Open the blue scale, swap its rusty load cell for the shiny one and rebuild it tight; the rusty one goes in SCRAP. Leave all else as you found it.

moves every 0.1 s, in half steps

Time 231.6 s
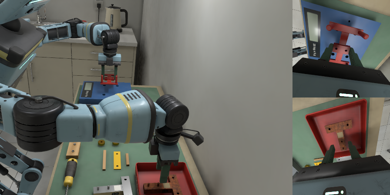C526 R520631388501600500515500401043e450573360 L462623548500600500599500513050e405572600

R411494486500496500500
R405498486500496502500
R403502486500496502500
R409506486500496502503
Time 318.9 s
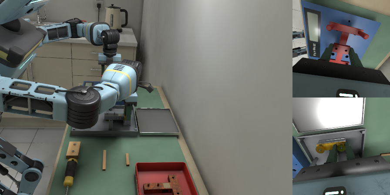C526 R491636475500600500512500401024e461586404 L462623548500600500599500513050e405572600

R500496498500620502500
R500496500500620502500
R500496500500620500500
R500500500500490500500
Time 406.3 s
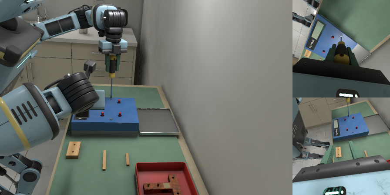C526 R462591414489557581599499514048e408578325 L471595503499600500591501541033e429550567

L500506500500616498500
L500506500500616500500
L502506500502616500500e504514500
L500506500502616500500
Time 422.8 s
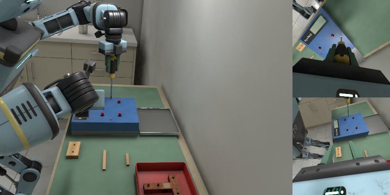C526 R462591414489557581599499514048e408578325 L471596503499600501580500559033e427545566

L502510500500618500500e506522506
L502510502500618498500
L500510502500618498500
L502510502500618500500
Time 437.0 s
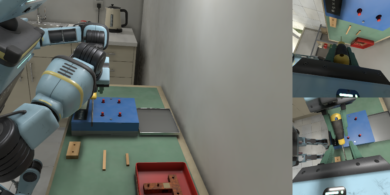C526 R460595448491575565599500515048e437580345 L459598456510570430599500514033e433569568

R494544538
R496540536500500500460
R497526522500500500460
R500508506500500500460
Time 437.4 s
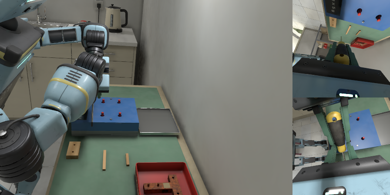C526 R459603455491575565599500515027e440584348 L459599456510571430599500514033e433569568

hold
hold
R500500500
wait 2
L500498500500500500519
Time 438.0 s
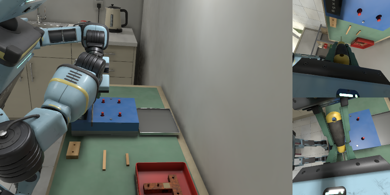C526 R459603454491575565599500515026e440584348 L459599456509570430599500514033e433569568

hold
L500500500
hold
L499486516
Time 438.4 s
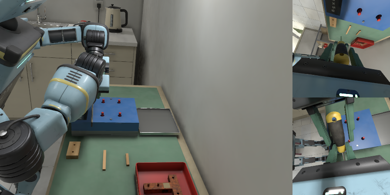C526 R459603454490575565599500515026e440584348 L459598456509571430599500514052e433569568

L494456544
R497508480494502500500 L495440564e468472546
R493524444482502497500 L499444566
R492534416474500497500 L517468561508510492497
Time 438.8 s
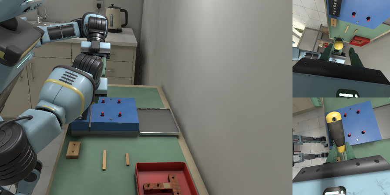C526 R459605449492579561599500514026e438583345 L459588467510570430599500514052e427565576

R493538406472500497500 L543506558523528477500
R493538408470500496500 L565536557532542468500
R493536408470500497500 L577550556536548468500
R493534408470500497500 L579554554536550470495
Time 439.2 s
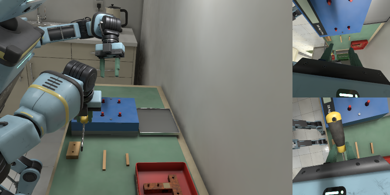C526 R457614426494591540599500514026e428581337 L473594481507583445596479480044e428566575

R491536407470500497500e457486470 L579556554533552472500
R491536407470502497500 L581556554533552476497
R493534408470502496500 L581556554533554478500
R493534408470500497500 L581558554533556480497
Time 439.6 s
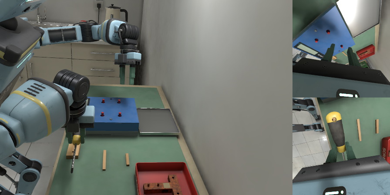C526 R455622406497598519599500513026e419579330 L490607493504593464575474439038e433568567

R493534410470500497500 L581556554533558484500
R492538421474502497500 L581554554533558486497
R495544438478502497500 L583554556533560488500
R496542458486500497500 L574548550528552491497
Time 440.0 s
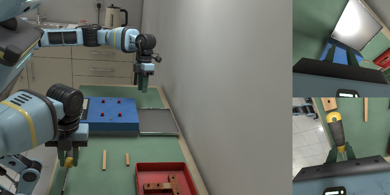C526 R454631391500600502599500512026e410579326 L507618505501599486539486409032e439570553

R499534480494500500500 L558538537522542497500
R500530492498500500500 L547530530518534497500
R500530498 L543526528516530497500
R500536498 L531520522514522499500
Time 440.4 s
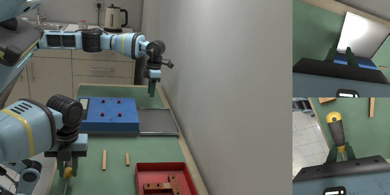C526 R454638389500600500599500513026e409580326 L517625512499600498515498401032e442571537

R500544498 L516510507
R500542500 L504502500
R500528502 L500500500500500498500
R500514502
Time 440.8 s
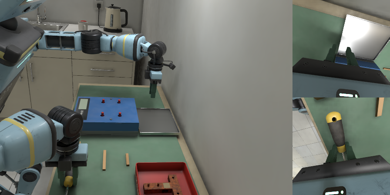C526 R454645389500600500599500513026e409582326 L517625513500600500513500401032e443572532

hold
R500502500
hold
R500502500500500500520
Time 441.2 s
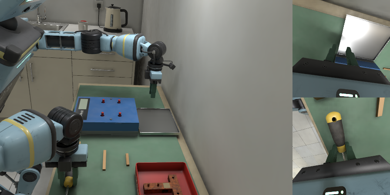C526 R454646389500600501599500513026e409582326 L517625513500600500513500401032e443572532

hold
hold
hold
R500498500
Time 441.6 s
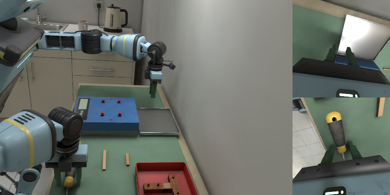C526 R454646389500600501599500513046e409582326 L518625513500600500513500401032e443572532

R500478500
R500448500
R500426500
R502416502
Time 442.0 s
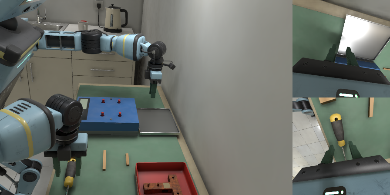C526 R454636389500600501599500513046e408580325 L518625513500600500513500401032e443572532

R517430519498490500500e533486512
R540456542498476500497e567498531
R559476559500464500500e584508544
R569492570500456502500
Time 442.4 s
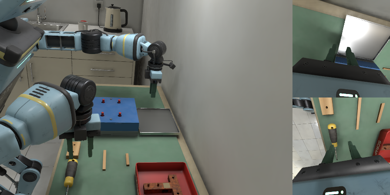C526 R461625397500600500596500528043e420579331 L518625513500600500513500401032e443572532

R570498572500452500500
R574498576500452498497
R574500576500452498500
R574500576500452500500
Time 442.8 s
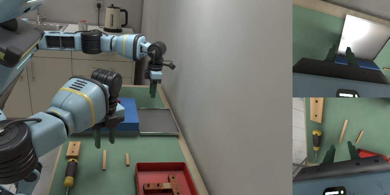C526 R479625415500600500577500564040e439582346 L518625513500600500513500401032e443572533

R576500576500452500500
R574500578500452498496e558496585
R574500576502454498500e550490585
R576500576502454498500 L500500500
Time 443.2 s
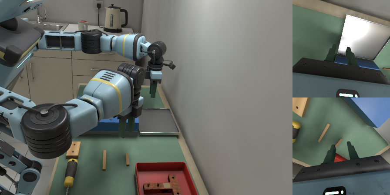C526 R493625429499600500554500584036e452581365 L518625513500600500513500401032e443572532

R574502576500452498500
R576500578500452498497
R574498576500454498500
R571500572502456498500
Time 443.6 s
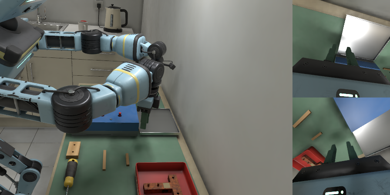C526 R511625448499600500517500599033e459579388 L518625513500600500513500401032e443572532

R565500563502460498500
R552500551500468498500
R542500540500476498500
R538500534500478498500
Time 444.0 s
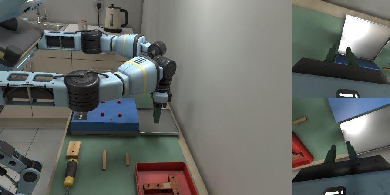C526 R521625458499600500494500600033e461576409 L518625513500600500513500401032e443572532

R533502530500480498500
R519500519500488498500
hold
hold
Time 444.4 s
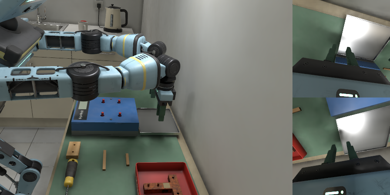C526 R524625462500600500487500599033e459574422 L518625513500600500513500401032e443572532

hold
hold
R500530500500500500497 L500528502
R500558498500502500496 L500556504500500502497
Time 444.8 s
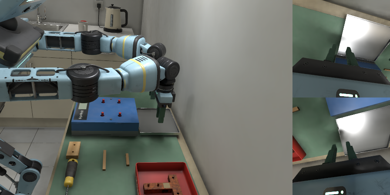C526 R524629462500600500487500599029e459575421 L517629513500600500513500401032e443573533

R500570496 L502568504
R502562496500500498497 L502560502500502500495
R500546498 L500544502
R500530500500500500496 L500530502500500500496
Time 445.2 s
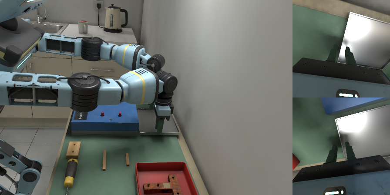C526 R524641461500600500487500599022e459582420 L517640514499600500512500401022e443579531

R500524502 L500524500
R500522500 L500524500
R500514500 L500514500
hold
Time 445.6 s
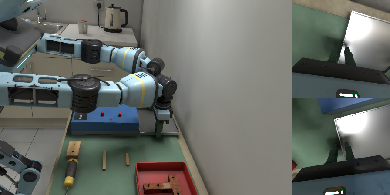C526 R524644461500600500487500599022e458584421 L517644513499600500512500401022e443582530

hold
R500502500500500500478 L500500502500500500478
hold
hold
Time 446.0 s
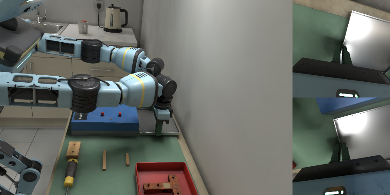C526 R524644462500600500487500599003e458584421 L517644513499600499512500401003e443582530

hold
hold
hold
R500482496 L500480502
R500460496 L500458502
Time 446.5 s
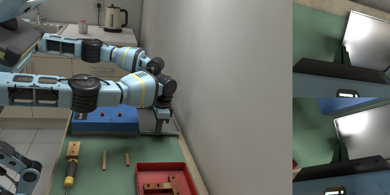C526 R524642461500600500487500599003e458584421 L517642513499600500512500401003e443581530

R500432498 L500430502
R500416498 L500416502
R498408498 L498408502
R494414496 L494414500
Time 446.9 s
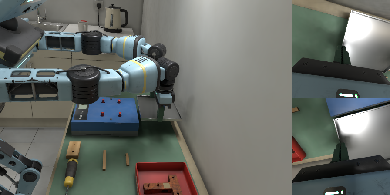C526 R524625461500600500488500599003e459576420 L517625513499600500512500401003e443573532

R480434495 L480434499
R466454494 L464454496
R452472494 L450470495500500500500
R438484491 L436484493e482486583
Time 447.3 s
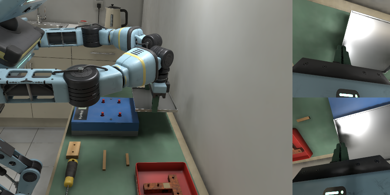C526 R516617460501600500488500599003e460572409 L509617512499600500513500401003e441567544

R428496488 L426494492e478490581
R419498486 L416498490500500500500e474496577
R407498485 L406498489e472492571
R399498485 L398500489e471496567
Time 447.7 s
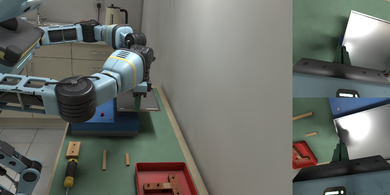C526 R501617458501600500488500599003e460575393 L494617510500600500513500401003e436566560

R399498487 L396500489e471496559
R401502487e491490449 L396502489e472498549
R405502487e490484457 L402502489502502500500
R428512488e492498468 L426512492
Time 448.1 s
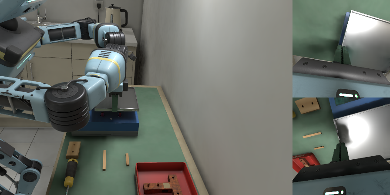C526 R477617455501600501487500599003e458574382 L470617507500600500513500401003e430565571

R462524494 L462524496
R488520497 L488522499
R498510498 L498512502
hold
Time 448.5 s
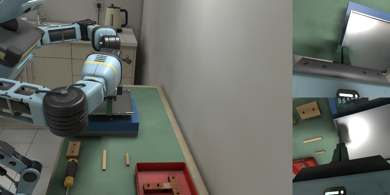C526 R475621455500600500487500599003e458576380 L467621506499600500513500401003e429567573

hold
hold
R502500500 L500500502
R500504500 L500504502
R500506500 L498506502
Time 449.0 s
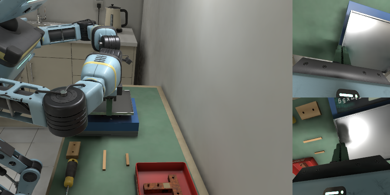C526 R474621455500600501487500599003e458577380 L467621506500600500513500401003e429567573

R500508498498500502500 L500508502
R502508498 L500508502
R500510498 L500510502
R500508498 L500510502
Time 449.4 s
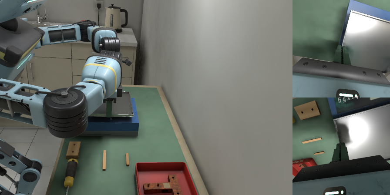C526 R474623455500600500487500599003e458578380 L467623506499600500513500401003e429568573

R500508498 L500508502
R502508498 L500508502
R502510498 L500508502
L500506502
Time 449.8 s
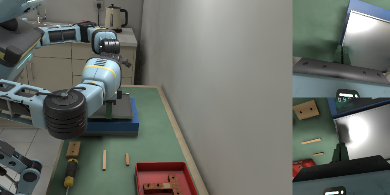C526 R474625455500600500487500599003e458578380 L467625506499600500513500401003e429569573

R500506498
hold
hold
R500500500500500500500 L500500500500500500500
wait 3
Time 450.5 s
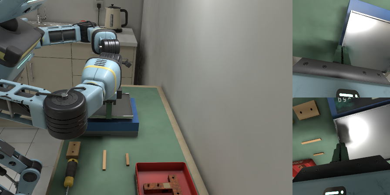C526 R474625455500600500487500599003e458578380 L467625506499600500513500401003e429569573

R502500500500500500521 L500500500500500500521
hold
hold
hold
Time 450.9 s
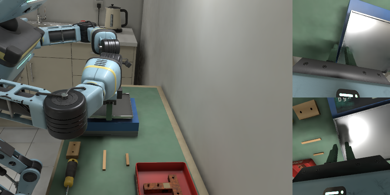C526 R474625455500600500487500599024e458578380 L467625506499600500513500401024e429569573

R500496500 L502496500
R498478500 L500478502502500498500
R498458496500500500508 L498458504502500498508
R493448486 L489448511
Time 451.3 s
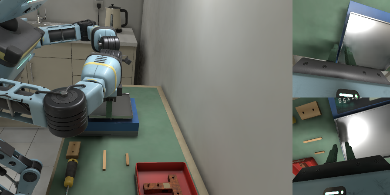C526 R474620455500600500487500599031e458576380 L467620507500600501513501401029e429567573

R487446471500500500520 L481448525500500500522
R480446451e482460453 L468448542
R473450435500500500525e473452439 L457450558500500500525
R468452426e466464428 L453452566
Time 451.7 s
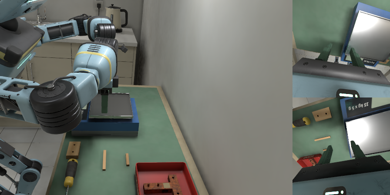C526 R471609445500600500487500599065e454568370 L461609515501600501513501401065e422562581

R466454422498500502525e463476430 L451452568500500502525
R468452422 L451452566
R470456428e455466440 L455456562
R480472457500500500500e466472456 L470474539
